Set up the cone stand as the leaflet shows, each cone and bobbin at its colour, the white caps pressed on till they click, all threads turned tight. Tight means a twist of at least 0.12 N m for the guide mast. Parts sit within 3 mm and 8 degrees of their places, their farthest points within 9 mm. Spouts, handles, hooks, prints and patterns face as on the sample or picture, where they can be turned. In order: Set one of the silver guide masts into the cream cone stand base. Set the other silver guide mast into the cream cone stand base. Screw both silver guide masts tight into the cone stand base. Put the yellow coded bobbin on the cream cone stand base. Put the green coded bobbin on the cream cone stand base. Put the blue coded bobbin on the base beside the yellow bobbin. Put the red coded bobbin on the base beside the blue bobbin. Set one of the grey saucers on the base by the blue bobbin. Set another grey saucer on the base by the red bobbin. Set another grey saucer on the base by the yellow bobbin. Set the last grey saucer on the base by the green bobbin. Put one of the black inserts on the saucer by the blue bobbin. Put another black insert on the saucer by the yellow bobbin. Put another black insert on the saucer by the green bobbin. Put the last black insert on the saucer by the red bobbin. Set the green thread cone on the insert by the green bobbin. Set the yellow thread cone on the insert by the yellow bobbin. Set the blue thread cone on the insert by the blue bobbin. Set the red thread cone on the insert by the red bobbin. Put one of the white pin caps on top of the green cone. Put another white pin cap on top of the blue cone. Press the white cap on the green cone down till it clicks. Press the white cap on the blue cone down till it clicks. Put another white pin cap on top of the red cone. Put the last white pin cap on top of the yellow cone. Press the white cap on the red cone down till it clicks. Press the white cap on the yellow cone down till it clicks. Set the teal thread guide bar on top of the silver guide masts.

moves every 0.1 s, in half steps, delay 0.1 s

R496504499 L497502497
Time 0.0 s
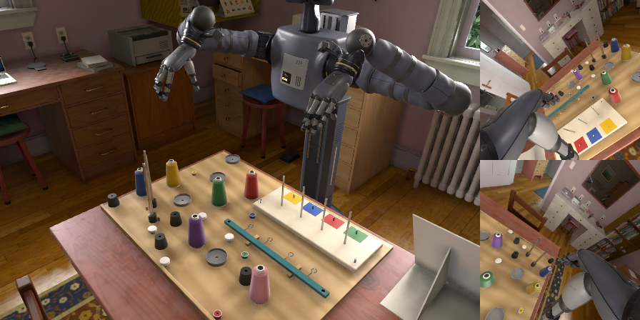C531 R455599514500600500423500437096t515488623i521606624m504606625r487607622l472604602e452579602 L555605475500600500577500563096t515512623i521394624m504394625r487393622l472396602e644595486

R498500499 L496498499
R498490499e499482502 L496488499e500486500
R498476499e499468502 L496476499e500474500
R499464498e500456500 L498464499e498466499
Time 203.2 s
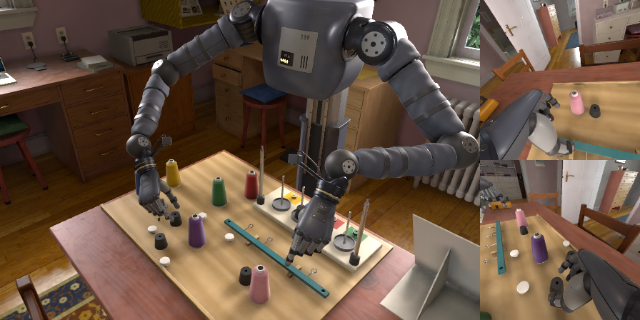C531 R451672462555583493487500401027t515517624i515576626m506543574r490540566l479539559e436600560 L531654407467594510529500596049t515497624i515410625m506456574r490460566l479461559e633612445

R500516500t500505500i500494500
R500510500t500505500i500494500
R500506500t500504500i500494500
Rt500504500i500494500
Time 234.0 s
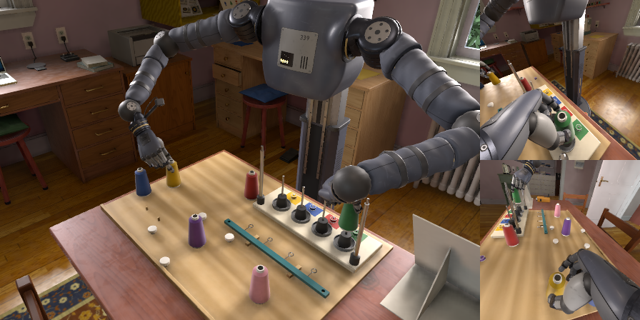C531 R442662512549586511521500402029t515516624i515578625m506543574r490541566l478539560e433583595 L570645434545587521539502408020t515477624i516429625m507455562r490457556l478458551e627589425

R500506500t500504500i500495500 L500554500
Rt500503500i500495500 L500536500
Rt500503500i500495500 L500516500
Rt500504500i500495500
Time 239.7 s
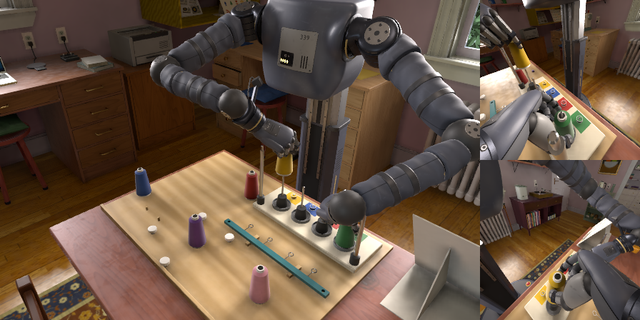C531 R532627476523586545589500454020t516523624i516570625m506545563r490543556l478541551e445586522 L570658434545587520539501408033t515486624i515421626m507457574r490460566l479461560e624595427

R500538500499500502500
R498550499e506514500
R498562499e508520502
R500572500t500514497e510530507
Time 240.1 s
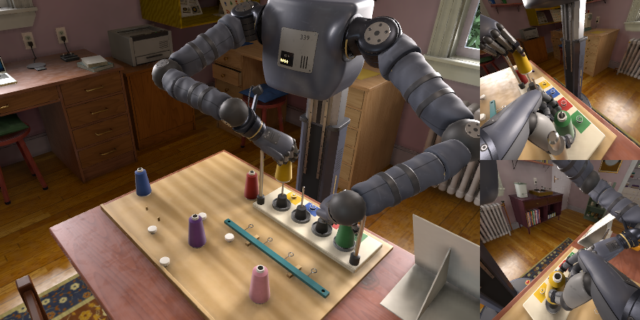C531 R532635476522587545589501454020t516523624i516570625m506545563r490543556l478541550e446589522 L570658434545587520539501408033t515486624i515421626m507457574r490460566l479461560e624595427

R500576500e515534505
R500574500e515532505
R500556500
R500534500
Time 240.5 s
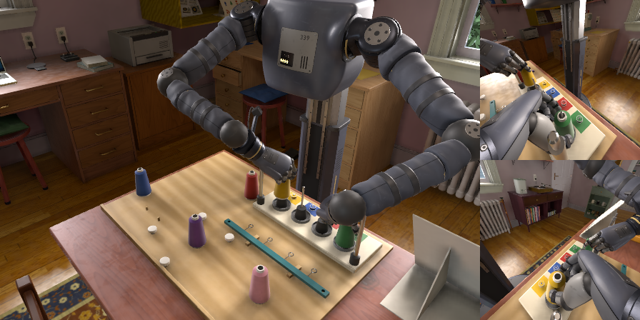C531 R532650476523587545589501454020t516523624i516570625m506545563r490543556l478541550e449596523 L570658434545587520539501408033t515486624i515421626m507457574r490460566l479461560e624595427

R500516500
hold
hold
hold
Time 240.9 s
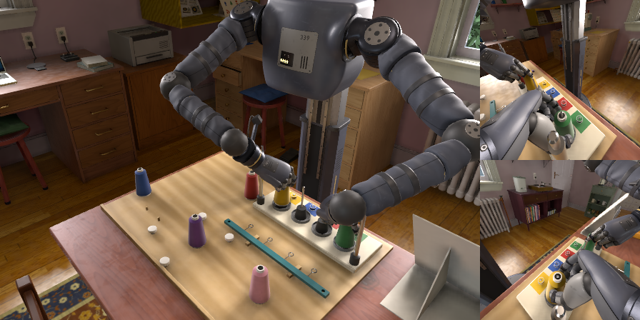C531 R532655476523587545589501454020t515523624i516570625m506545563r490543556l478541550e450599524 L570658434545587520539501408033t515486624i515421626m507457574r490460566l479461560e624595427

R501502498
R499504498
R500508500
R500510500t501511498i501489498
R500512500t500504499i500496499
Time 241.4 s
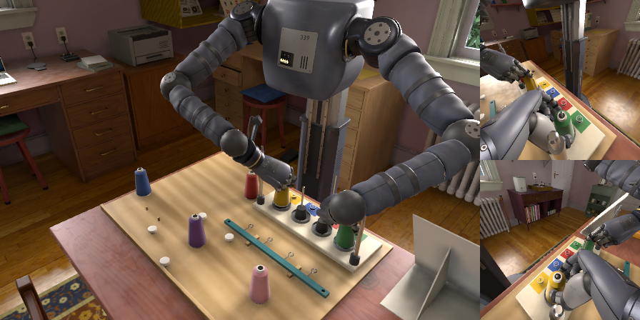C531 R532655475523587545589501454020t515523624i516570625m506545563r490543556l478541550e451599523 L570658434545587520539501408033t515486624i515421626m507457574r490460566l479461560e624595427

R500512500t500499500i500501500
Rt500498500i500502500
R500504500t500497500i500503500
Rt500496500i500504500
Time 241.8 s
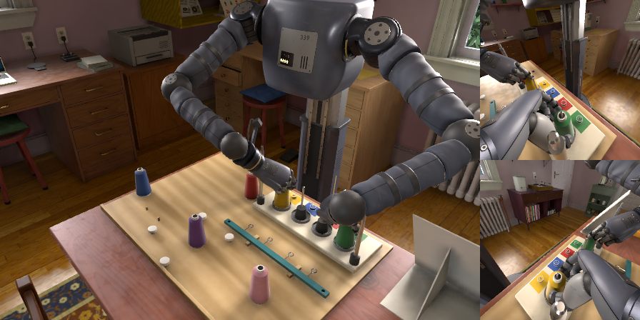C531 R532657476523587545589501454023t515521624i516572626m506545563r490543556l478541550e451600524 L570658434545587520539501408033t515486624i515421626m507457574r490460566l479461560e624595427

Rt500493500i500507500m500499505r500498504l501498502
Rm500498507r500499504l500498505
Rm500498507r500498507l500499504
Rt500499500m500500506l500499506
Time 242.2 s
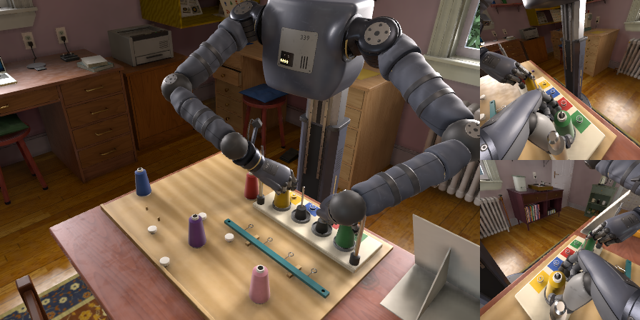C531 R532657475522587545589501454031t515515624i516578626m506544567r490541559l479540553e451600524 L570658434545587520539501408033t515486624i515421626m507457574r490460566l479461560e624595427

R500490500m500500505r500500503
R500476500r500500502
R493462489r500500502l501500502
R485452475500502500500
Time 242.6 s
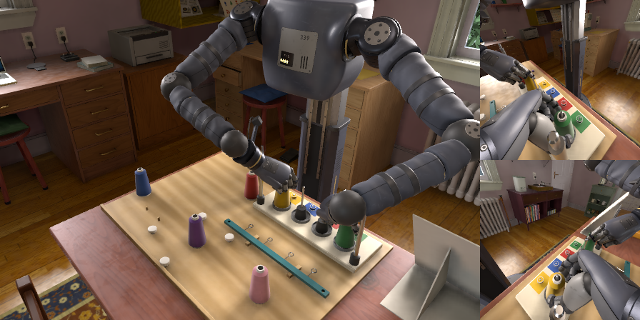C531 R532655475523587545589501454033t515514624i515579626m506543574r490541564l478539558e450599523 L570658434545587520539501408033t515486624i515421626m507457574r490460566l479461560e624595427

R465460464500506500500r500500501
R444476462501512498500r500500501e482476505
R418492473501520498500
R398498486500526500500
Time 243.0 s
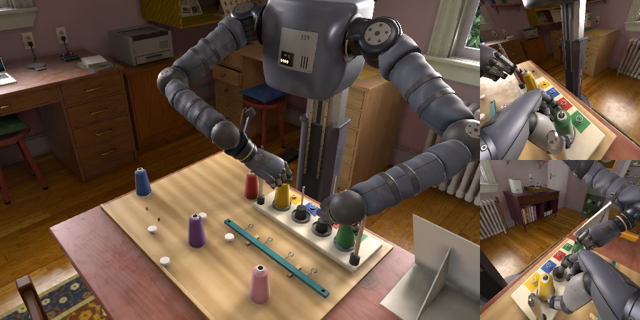C531 R525647469525587544586501450033t515514624i516579626m506543574r490540566l479539560e448594523 L570658434545587520539501408033t515486624i515421626m507457574r490460566l479461560e624595427

R387504500500528500500
R385506507500530500500
R386508510500530500500e462486572
R388508510500530500500e467484567
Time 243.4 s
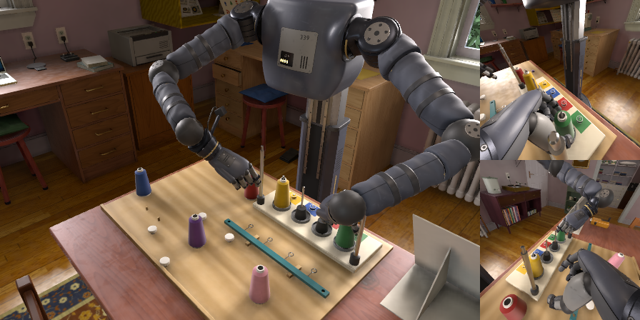C531 R502646467533586537574500433033t515514624i516579626m506543574r490540566l479539560e439593536 L570658434545587520539501408033t515486624i515421626m507457574r490460566l479461560e624595427

R389508517500530500500e471486569
R389508523500530500500e475488570
R389508529500530500500e479486569
R392508534500530500500
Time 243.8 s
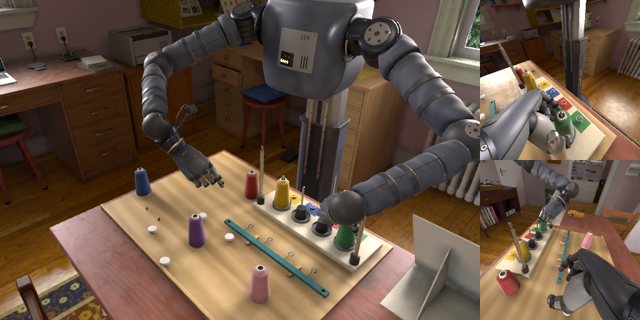C531 R478648470541587529557500418033t515514624i516579626m506543574r490540566l479539560e433590551 L570658434545587520539501408033t515486624i515421626m507457574r490460566l479461560e624595427

R396508542500530500500
R398508547500530500500
R399508553500530500500
R402506556500530500500e496480570
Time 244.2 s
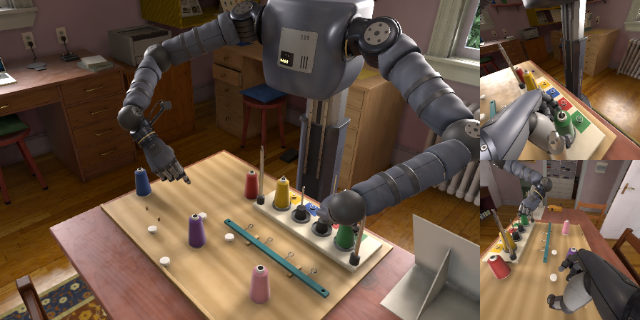C531 R456649478547586519537500407033t515514624i516579626m506543574r490540566l479539560e430588566 L570658434545587520539501408033t515486624i515421626m507457574r490460566l479461560e624595427

R404508561500530500500e498478564
R404506561500530500500
R408508558500526500500
R413508553502520501500
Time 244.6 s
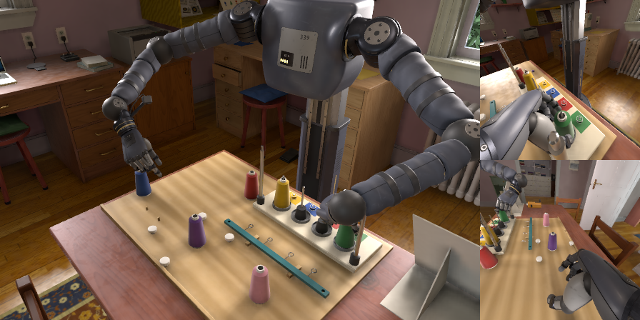C531 R435650490550586507515499401033t515514624i516579626m506543574r490540566l479539560e430585580 L570657434545587520539501408033t515486624i515421626m507457574r490460566l479461560e624595427

R431506542502512501500
R454504528500506500500
R477504514
R492504506
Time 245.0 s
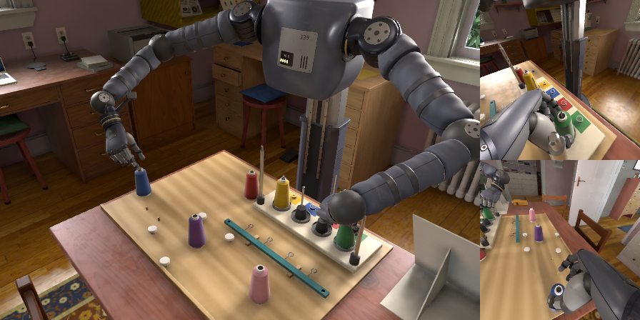C531 R419651499550586502505500400033t515514624i516579626m506543574r490540566l479539560e431584585 L570658434545587520539501408033t515486624i515421626m507457574r490460566l479461560e624595427

hold
hold
R501514498
R501528498
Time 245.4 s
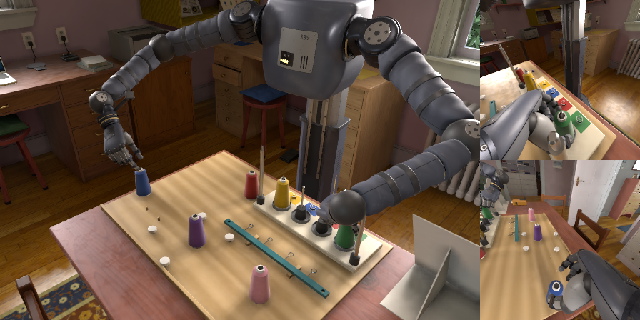C531 R418651500550586502505500400033t515514624i516579626m506543574r490540566l479539560e431584585 L570658434545587520539501408033t515486624i515421626m507457574r490460566l479461560e624595427

R502540501
R500544500499500502500e502510488
R500540500
R500530500t500504500i500496500
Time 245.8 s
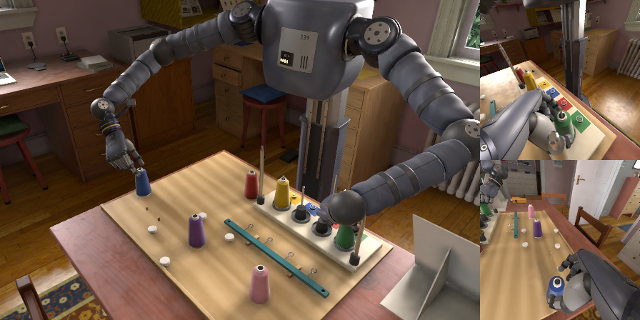C531 R419658500550587502505500400033t515514624i516579626m506543574r490540566l479539560e431587582 L570658434545587520539501408033t515486624i515421626m507457574r490460566l479461560e624595427

R500522500t500505500i500495500
R500512500t500505500i500495500
R500506500t500504500i500494500
Rt500504500i500494500
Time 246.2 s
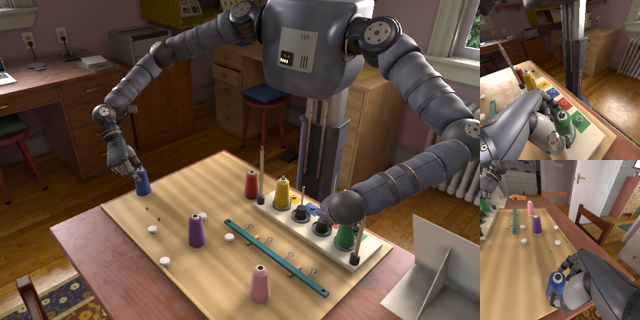C531 R419663499550587502505500400026t515518624i516575626m506543574r490540566l479539560e432589580 L570658434545587520539501408033t515486624i515421626m507457574r490460566l479461560e624595427

Rt500504500i500494500
Rt500504500i500499500
Rt500502500i500496499
Rt500508499i500490498m500500498r500500498l500501498
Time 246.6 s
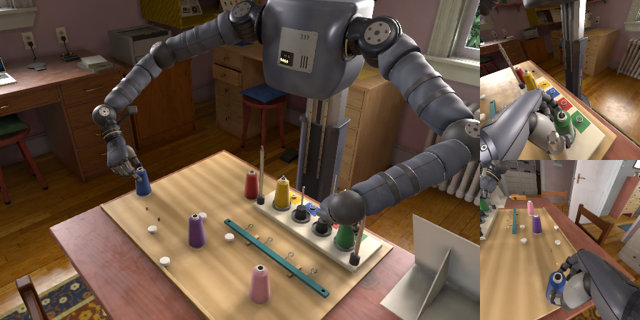C531 R419663499550587502505500400021t515521625i516571626m506543574r490540566l479539560e432589580 L570658434545587520539501408033t515486624i515421626m507457574r490460566l479461560e624595427

Rt500513497i501485496m500500497r500500497l501500497
Rt501515496i502485496m500500497r500500497l501500497
R500500500t501516496i502484496m500500497r500500497l501500497
R500490500m500500497r500500497
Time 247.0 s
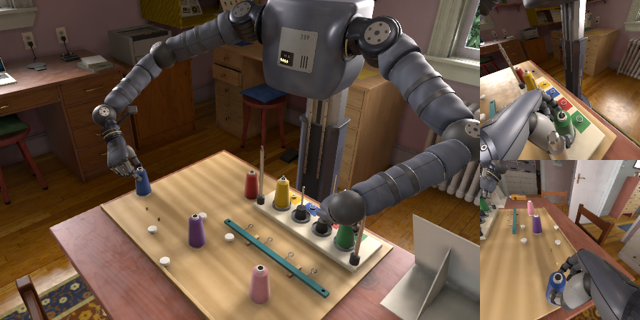C531 R419663500550587502505500400019t515522624i515569625m506543571r490540563l479539557e432589580 L570658434545587520539501408033t515486624i515421626m507457574r490460566l479461560e624595427

R506476495m500500497r500500497l500500498
R527464485m500500497r500500497l500500498
R552460472500502500500
R577462460500504500500m500500497r500501497l500501498
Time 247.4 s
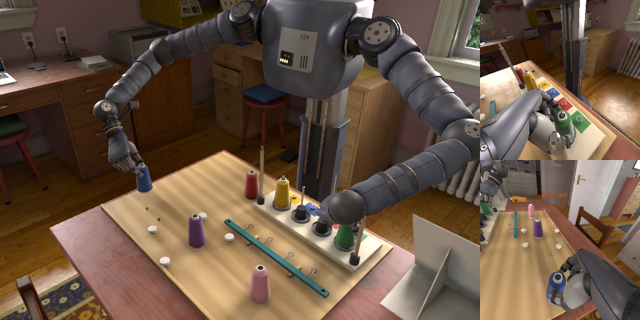C531 R422657497550587502504500400019t515522624i515569625m506543567r490540559l479539554e431587582 L570658434545587520539501408033t515486624i515421626m507457574r490460566l479461560e624595427

R590466452500506500500e494474513
R595470449501508498500
R595472449501510498500m500501498r499501499l500501499
R595474449500510500500
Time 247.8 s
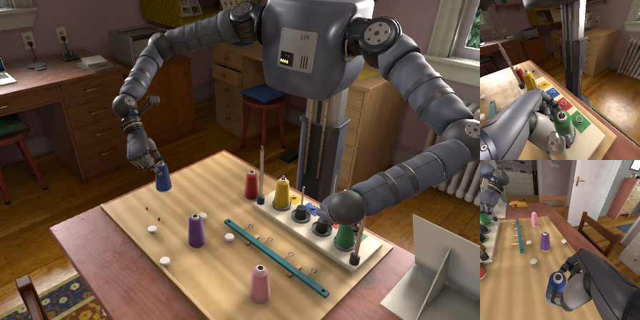C531 R441650487550587500499500400019t515522624i515569625m506543565r490541557l479540552e430583585 L570658434545587520539501408033t515486624i515421626m507457574r490460566l479461560e624595427

R595472449500510500500
R597472450500510500500m500501499r500501499l500501499
R600474453500508500500e490486457
R600474459501508498500e492488452
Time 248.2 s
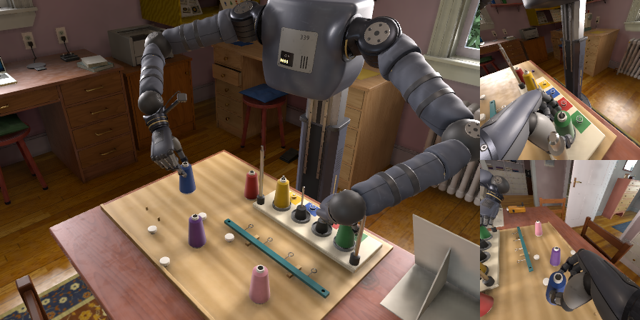C531 R462644476549587497493500400020t515522624i514569625m506545563r490542556l478542551e429581579 L570658434545587520539501408033t515486624i515421626m507457574r490460566l479461560e624595427

R601472463501510498500e496500451
R603472468500510500500
R604474473500510500500
R605474477500510500500
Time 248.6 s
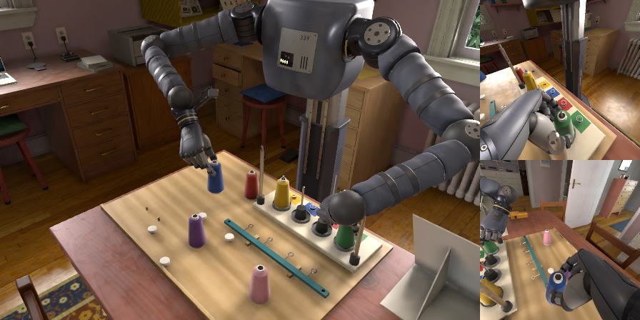C531 R484637469549587494487500401020t515522624i514569625m506545562r490542556l478542551e428582569 L570658434545587520539501408033t515486624i515421626m507457574r490460566l479461560e624595427

R606472482500512500500
R606472486498512499500
R607474490498510499500
R607474492500508500500e538536413
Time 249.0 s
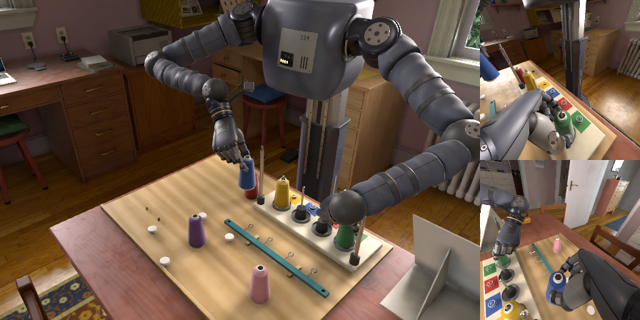C531 R507631465549587489479500402020t515522624i514569625m506545562r490542556l478542551e432591556 L570658434545587520539501408033t515486624i515421626m507457574r490460566l479461560e624595427

R607474490500508500500e548532404
R609476491500510500500e559534399
R609480493501508498500t500515497r500501500e572530400
R596488493500506500500
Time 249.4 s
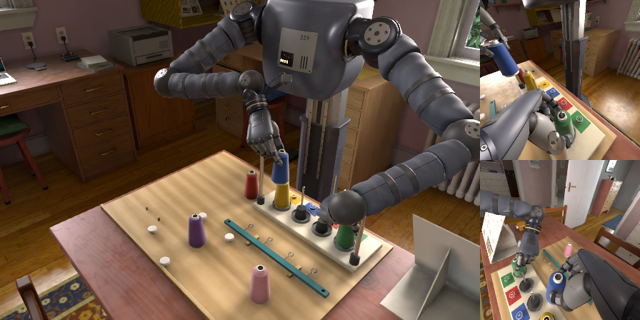C531 R531625464548587486472500404020t515522624i514569625m506545562r490543556l478542551e443600536 L570658434545587520539501408033t515486624i515421626m507457574r490460566l479461560e624595427

R575498493
R545512497
R517522499
R501518502
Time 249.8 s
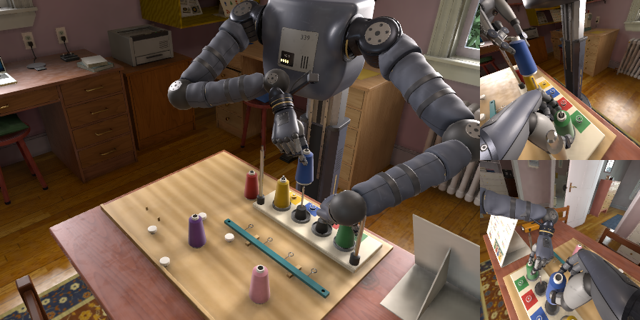C531 R545626462547587485471500404020t514522624i515569625m506545562r490543556l478542551e455605523 L570658434545587520539501408033t515486624i515421626m507457574r490460566l479461560e624595427

hold
hold
hold
R502514499
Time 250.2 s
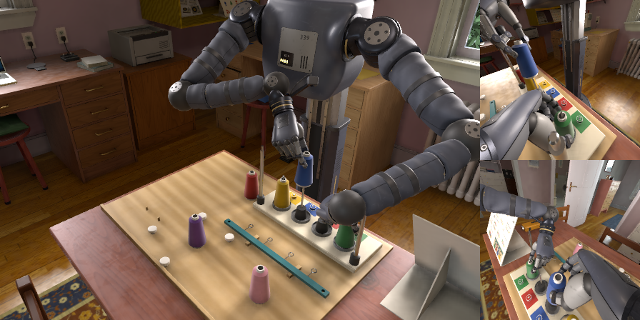C531 R544627463547587485471500404020t514522624i515569625m506545562r490543556l478542551e456606524 L570658434545587520539501408033t515486624i515421626m507457574r490460566l479461560e624595427

R501526498
R501540498501502498500e500512513
R500550500e501516517
R500562500e502522521
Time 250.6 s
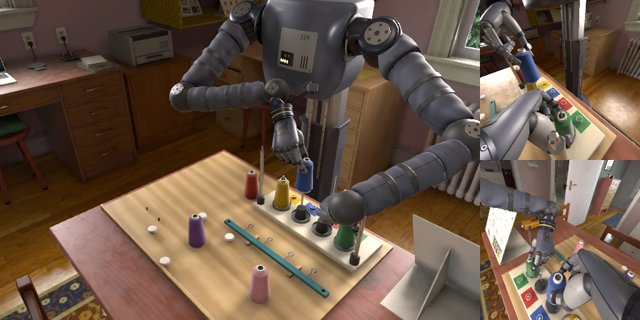C531 R545633462548586485470500405020t514522624i515569625m506545562r490543556l478542551e456608526 L570658434545587520539501408033t515486624i515421626m507457574r490460566l479461560e624595427

R500572500e505526526
R500576500e507524527
R499574502e507522525
R499556502e505518518
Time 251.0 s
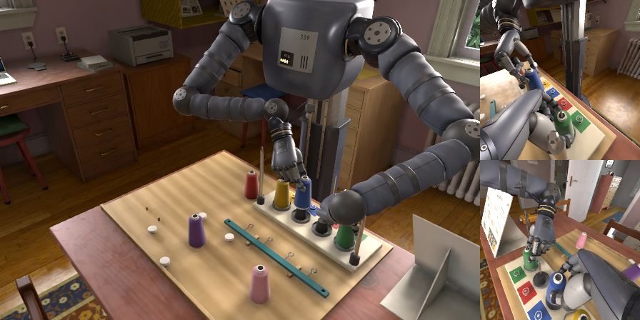C531 R545648462548586485470500405020t514522624i515569625m506545562r490543556l478542551e458613531 L570657434545587520539501408033t515486624i515421626m507457574r490460566l479461560e624595427

R500534500e503510509
R500516500
hold
hold
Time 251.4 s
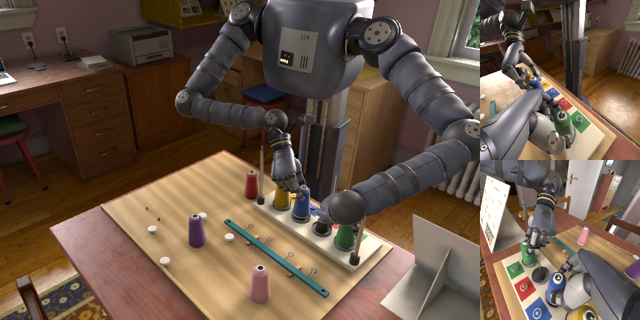C531 R545655462548586485470500405020t514522624i515569625m506545562r490543556l478542551e459616534 L570658434545587520539501408033t515486624i515421626m507457574r490460566l479461560e624595427

hold
hold
R500504500
hold
R500508500
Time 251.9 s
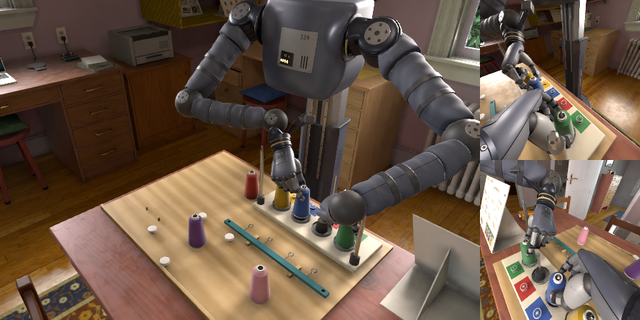C531 R545655462548586485470500405020t514522624i515569625m506545562r490543556l478542551e459616534 L570658434545587520539501408033t515486624i515421626m507457574r490460566l479461560e624595427

R500510500t501512498i502488498
R500512500t501504499i501496499
R500512500t500499500i500501500
Rt500498500i500502500
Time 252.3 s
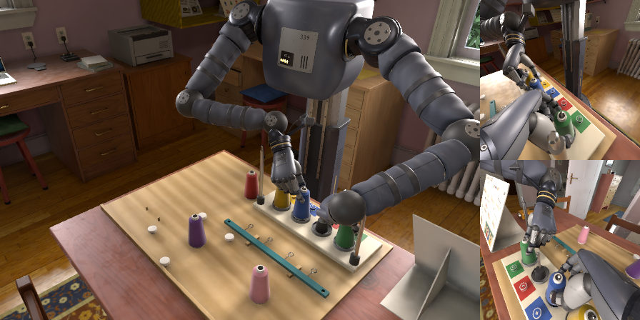C531 R545656462548586485470500405021t514521624i515569626m506545562r490543556l478542551e459617534 L570658434545587520539501408033t515486624i515421626m507457574r490460566l479461560e624595427

R499504502t500497500i500503500
Rt500496500i500504500
Rt501493500i500509500m500499505r500498503l500498504
Rt501495500i500507500m500498507r500499503l500499503
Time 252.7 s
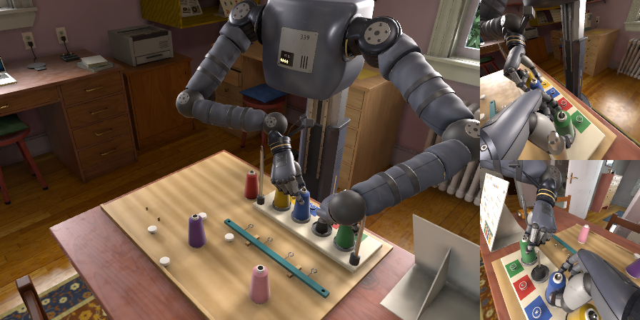C531 R545657462548586485470500405026t514518624i515573626m506545562r490543556l478542551e459617535 L570658434545587520539501408033t515486624i515421626m507457574r490460566l479461560e624595427

Rt501498500m500499508r500498506l501498506
Rm500500506l501500503
R500492500m500500504l500500503
R500478500m500500503r500500502l500500502
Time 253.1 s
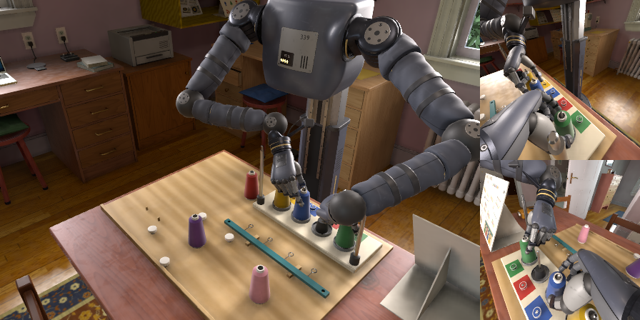C531 R545657462548586485470500405033t515514624i515580626m506544571r490541562l478540556e459617535 L570658434545587520539501408033t515486624i515421626m507457574r490460566l479461560e624595427

R500450500r500500502e489480480
R500424500500498500500r500500502e484468468
R497410497r500500502l501500501e484460464
R493410496500496500500e481456465
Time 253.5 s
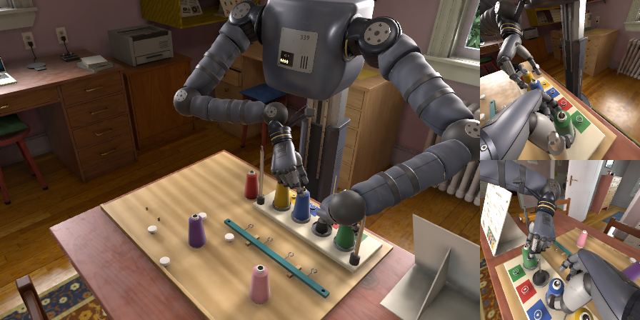C531 R545647462548586485470500405033t515514624i515580626m506544574r490541564l478540558e457614531 L570658434545587520539501408033t515486624i515421626m507457574r490460566l479461560e624595427

R477428485500494500500
R456456472500494500500
R433488457500496500500l500499501
R417514448500494500500e457462525
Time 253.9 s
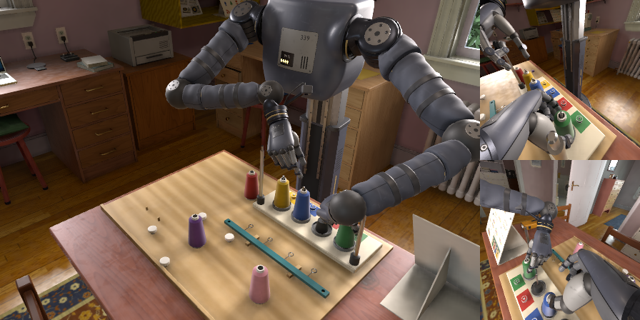C531 R540631459548587487474500404033t515514624i515580626m506544574r490541566l479540559e452605527 L570658434545587520539501408033t515486624i515421626m507457574r490460566l479461560e624595427

R411528455500494500500e457464531
R412532467498496499500e459470538
R420530495498496499500
R432524526500496500500
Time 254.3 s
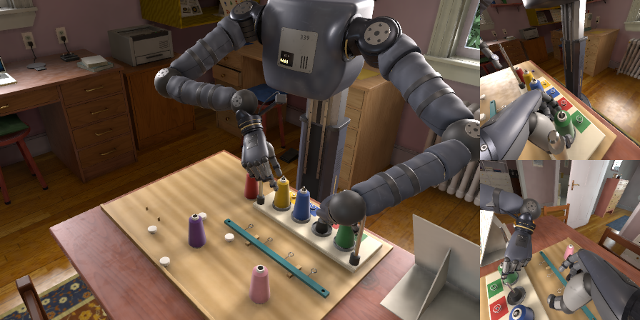C531 R522636449549586489477500403033t515514624i515580626m506544574r490541566l479539560e443598533 L570658434545587520539501408033t515486624i515421626m507457574r490460566l479461560e624595427

R447518557500496500500
R460514584500494500500
R470510600500494500500
R479510606500494500500e473478598
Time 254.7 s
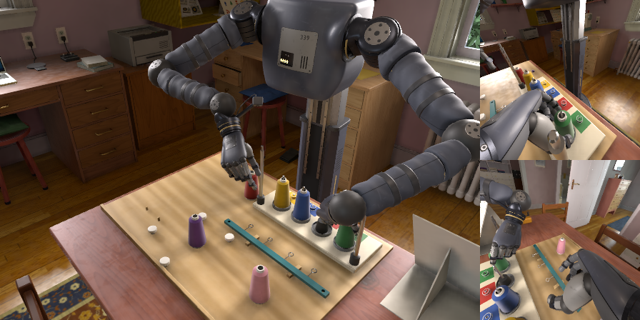C531 R510639460549586490481500402033t515514624i515580626m506544574r490541566l479539560e436595549 L570658434545587520539501408033t515486624i515421626m507457574r490460566l479461560e624595427

R489514607500494500500
R500520606500494500500
R509530595502494501500
R514540577
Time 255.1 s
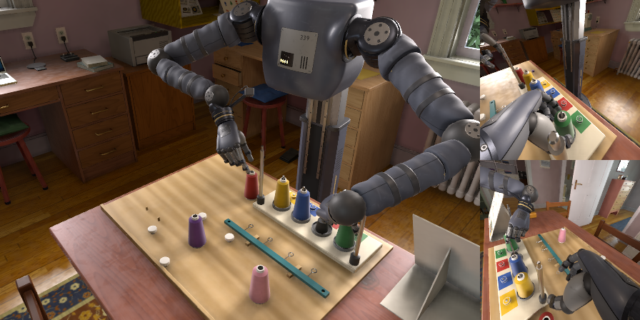C531 R507642483550586492485499401033t515514624i515580626m506544574r490541566l479539560e432593571 L570658434545587520539501408033t515486624i515421626m507457574r490460566l479461560e624595427

R513542548500496500500
R506538521
R503526505
hold
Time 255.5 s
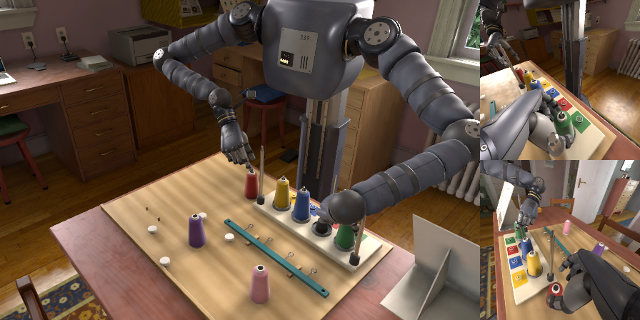C531 R509649494549587493487499401033t515514624i515580626m506544574r490541566l479539560e434595581 L570657434545587520539501408033t515486624i515421626m507457574r490460566l479461560e624595427

hold
hold
R500514500
R499528498
